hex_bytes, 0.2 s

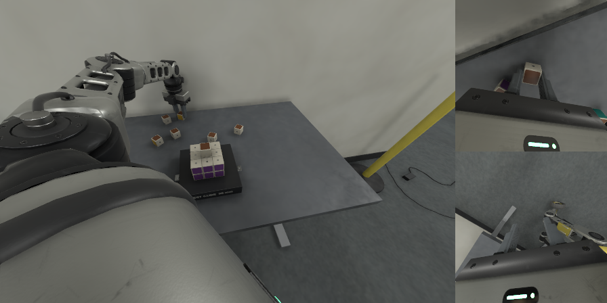R 441 236 -103, 0 100 0, -43 0 -90, 51. L -228 422 644, 0 100 3, 93 1 -37, 31. Base. Head 46 47. Camera 1247, 0 73 68, 100 0 0

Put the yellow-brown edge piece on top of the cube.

8008008008008008008A6802805802800800800D99800800800800800
